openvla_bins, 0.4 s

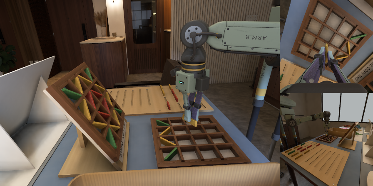R 158 71 527, 6 92 39, -85 25 -46, 6. Base. Camera 354, -5 -92 -38

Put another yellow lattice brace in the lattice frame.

114 156 77 125 100 115 0 128 128 128
